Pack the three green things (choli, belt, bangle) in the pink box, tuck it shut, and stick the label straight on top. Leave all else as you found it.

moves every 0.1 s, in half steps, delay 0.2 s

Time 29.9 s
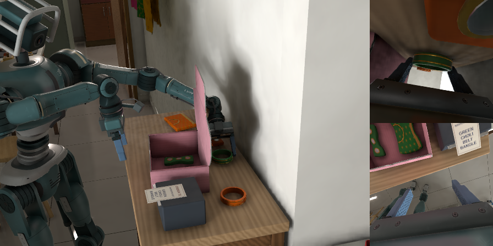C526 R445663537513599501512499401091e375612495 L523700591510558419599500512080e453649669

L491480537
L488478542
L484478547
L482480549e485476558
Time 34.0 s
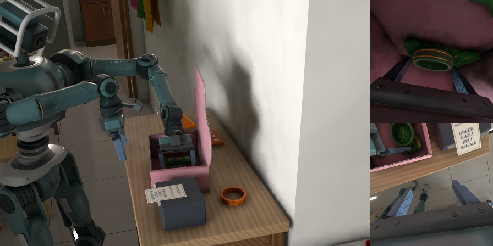C526 R445663538513599501511499401091e375612495 L485695555509567426599500512092e455635663

R509486513525560515500e512494510 L497442526506502502500e497454524
R511486514525562515500 L493446546510504501500
R513484514523564513500 L488450563515506500500
R513486514523564513500 L486452577516506501500
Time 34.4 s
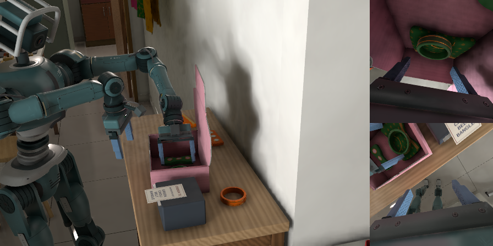C526 R447661540507599511475512404091e377612496 L484685559508569428599500511092e454628666

R513484514523562515500 L487452582516508501500
R513484512525562515500 L487454582518508501500
R513484512525562514500e495500496 L487454580518508501500
R513484512523562513500e493496496 L487452580518508501500
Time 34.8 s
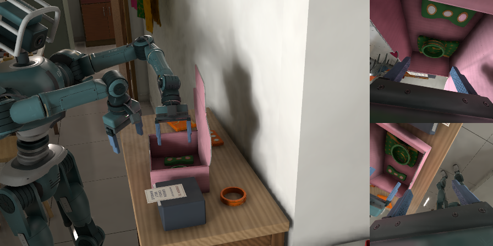C526 R449657543505597525432522430091e379612497 L481674575505577436600498506092e452619678

R515484513523562515500e491498495 L487452582518508501500
R515484513523564515500e491498495 L488452584518508501500
R516484511525564515500e488498492 L488454584518508501500
R516484511525562514500e486496492 L488452584518508501500
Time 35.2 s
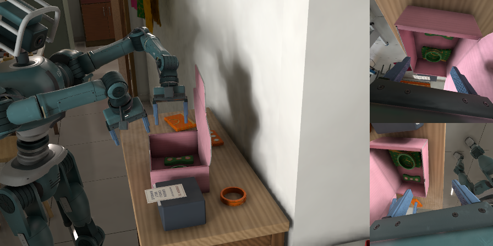C526 R453654545510591539406522473091e377612497 L478664593502585447600498500092e447613690

R518484509523562513500 L489452582520508502500
R518484509523562515500 L489454582520508502500
R518484509525562515500 L491452583518508501500e472480531
R516486509523560513500 L490456578518508501500
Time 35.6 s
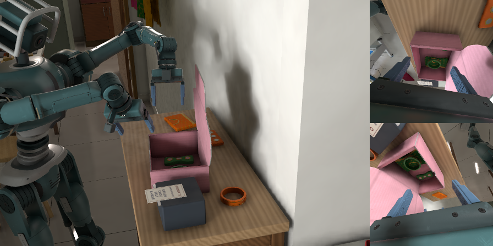C526 R456650548522585548403512523091e374611495 L476653611498591459600499494092e441609699

R509490505514538508500 L494472550
hold
L502500501502500501500
hold
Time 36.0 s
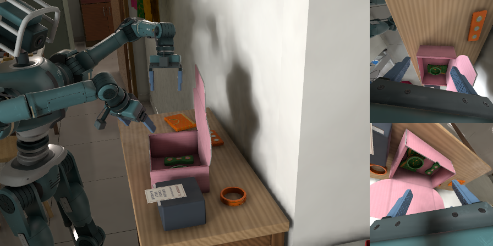C526 R459648549532581550416499555091e372610494 L474646625497595468599500490092e436606705

hold
B500498502
B501495504
B502490507
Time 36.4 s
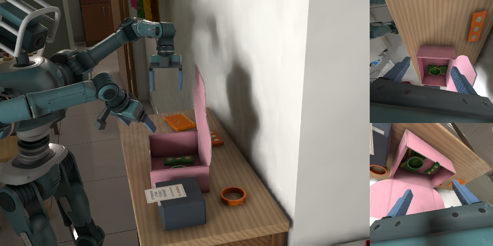C526 R459648549532581550416499555091e372610494 L474646624496595469599500490092e436606705

B503486510
B504482513
B505479515
B506476518
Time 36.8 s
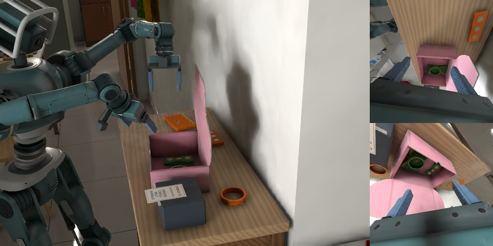C526 R460648547530581551415499552091e373610491 L473646623497595469600500492092e433606703

B506473520
B507470522
B508467524
B508465526
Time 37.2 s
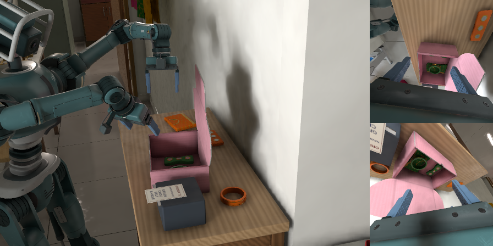C526 R462648543527581552412499547091e378610482 L471646619499595468600500498092e427606697

B508464527
B509463527
B509463527
B509462528
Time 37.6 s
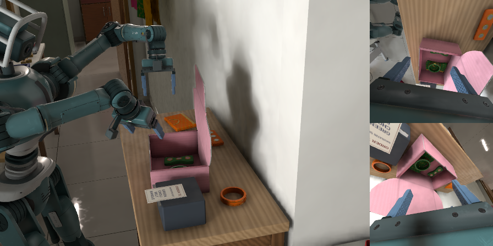C526 R465648537523581554409499540091e387610470 L468646613502595469600500506092e419606688

B509462528
B509463528
B509464527
B508465526
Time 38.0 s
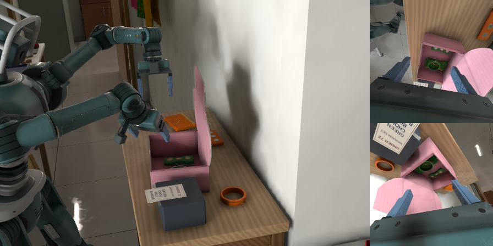C526 R469648530518581556405499532091e397610457 L466646607504595469599500514092e410606677

B508467524
B507470522
B506472520
B506475519
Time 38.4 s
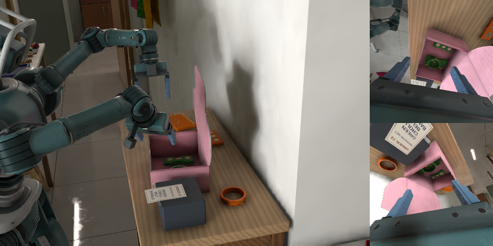C526 R474648525514581557403499525091e407610446 L464646601507595469598500522092e403606666

B505478517
B504481514
B503485510
B503489508
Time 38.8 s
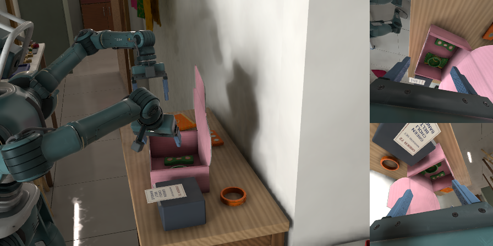C526 R477648521511581558402499520091e416610438 L463646597508595470596500527092e399606658

B502493505
hold
hold
hold
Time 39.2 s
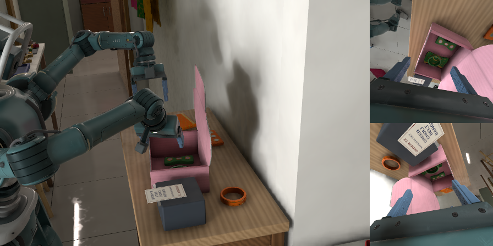C526 R479648520510581558402499518091e419610435 L463646595509595470596500529092e397606654

R532500491500496500500 L528484533
R564500479500494500500 L557468562
R577502479500494500500 L574466567
R575500484500494500500 L580470561502500501500
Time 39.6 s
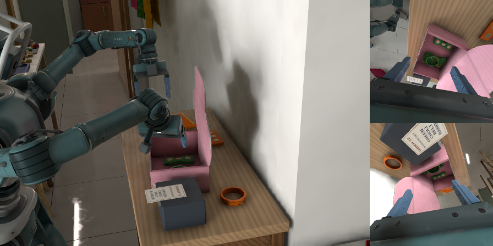C526 R483648518509581558401499516091e421610436 L467643600509595470596500529092e398606654

R576498495501492498500 L587476552
R574500505501492498500 L592486543502500499500
R562500510499494498500 L578498533
R548500508499496498500 L560502522
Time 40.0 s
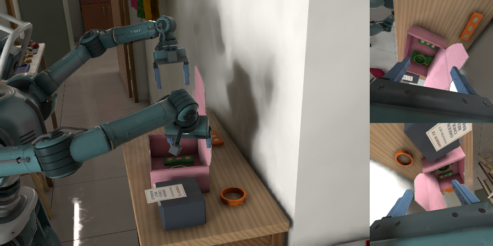C526 R499648516505581559401499510091e429614448 L485637612508595470596501529092e407605646

R540498507501496498500 L551500517
R536498506 L548500514502500499500
R524500505500498500500 L531502509
L512502503501500498500
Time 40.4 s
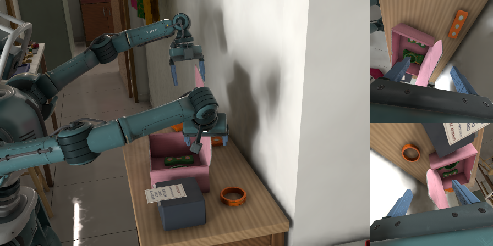C526 R509648518504581559400500506091e435617465 L498638617508595470596501529092e420607632

R500498500
hold
hold
hold
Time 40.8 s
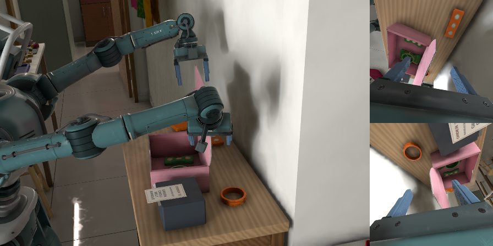C526 R511648519503581559400500505091e437618474 L500638618509595470596500529092e424608625

hold
R502500499 L502500501
L502500501
hold
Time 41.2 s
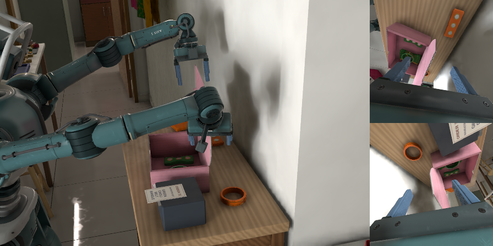C526 R511648518503581559400500506091e437618474 L500638618509595470596500529092e424608625

hold
hold
R502510507500502500460 L500512492500500500460
R504522516500502500460 L501524482500502500460
R502530521500500500460 L501534482500502500460
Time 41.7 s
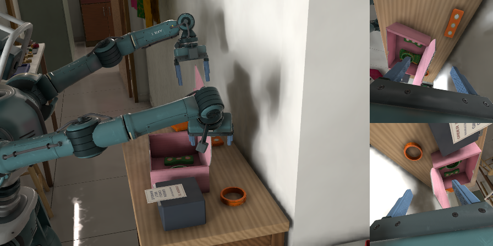C526 R512648518503581559400500506091e437618475 L501638618509595470596500529092e424608624

R500530523500500500460 L500538485500500500460
R498530520500500500460 L500540487500500500460
R497528518500500500467 L501536488500500500466
R499518512 L502522494
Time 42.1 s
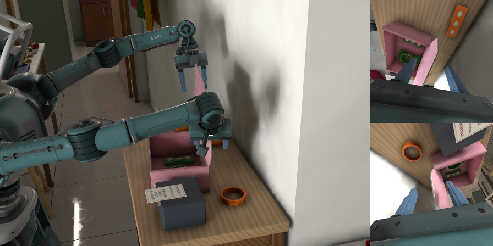C526 R512654523504581559400500506062e437620474 L501645614509595470596500528063e423610629

L501508498e498496499
hold
hold
hold
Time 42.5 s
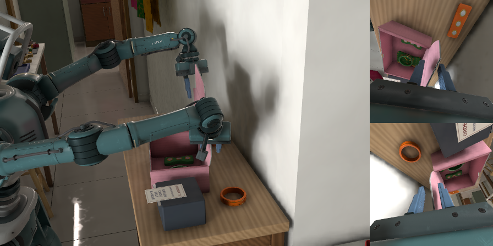C526 R512658525504581559400500506029e438622473 L501650613509595471596500528029e422611631

hold
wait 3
R492500500500500500471 L494500498500500500471
R485500500 L490500499
R484500497 L488500499
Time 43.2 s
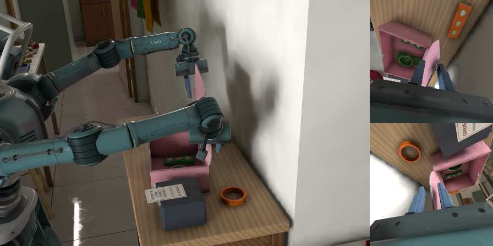C526 R512657525504581559400500506029e438622473 L501650613509595471596500528029e422611631

R484500497 L490500499
R490500499 L494500500
R496500499500504500500 L496502501500496500500
R489500501499518502500e485480460 L492502498500482500500
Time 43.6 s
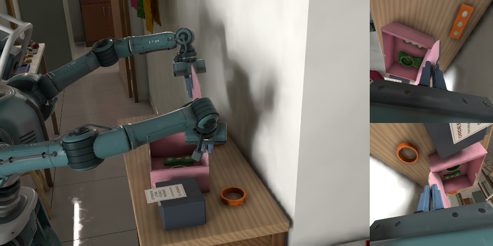C526 R508657525504581559400500506004e436621466 L499650612509595471596500528003e420610634

R480500503498534501500 L487502496499466502500
R471500506498548501500 L481502492500454500500
R466502511498556501500 L481502488500446500500
R464502515498560501500 L479502486500440500500
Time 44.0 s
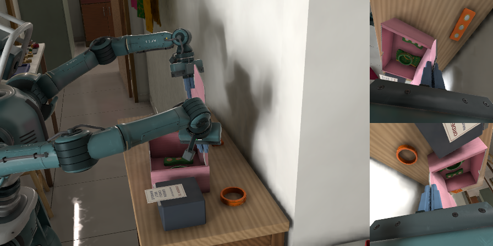C526 R506657525511581558402500519003e434617457 L497650612512595472592500540003e416609638

R465502519497560503500 L480502482500438500500
R468502524498562501500 L483504480500438500500
R469504528498562499500 L483504478499438498500e476472503
R471506529501560498500e467402584 L482506476500440494500
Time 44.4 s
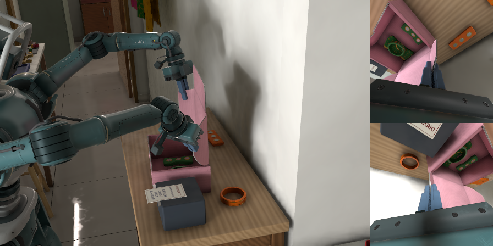C526 R499657528536580548419501558003e426605449 L493650609524595480566500575003e409605644

R473508530501560496500e465410605 L482506476498444491500
R477508529502556494500e475438599 L482508476499448489500e489488503
R480510527502552492500e490472578 L484510477498450487500e493496502
R483514524505546489500e505498556 L485512479496456484500e493496504
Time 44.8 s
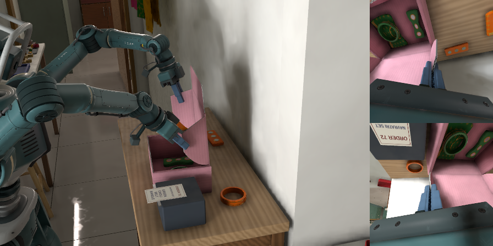C526 R492658534557577529452502588003e418585464 L489650604534594492527498596003e404599645

R482516520506540487500e516514538 L485514481497462482500e496504507
R483520514505532483500e521520529 L482518484498470479500e492508512
R485524510506524479500e522524525 L478522489497478474500
R482528503504514472500e526532518 L474528495498488470500e482518526
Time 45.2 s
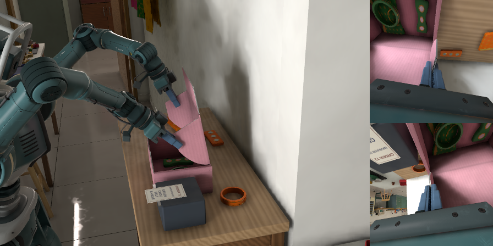C526 R488660540571569511484501599003e418582478 L485652599546589504493499600003e402598646

R484532499501506469500e532538513 L474532497501496467500e484532533
R487534496501502467500 L473536499503500468500e488544534
R489536495499500468500 L475538499505502468500e495554532
R492534493496496470500 L477538502505504470500e496554528
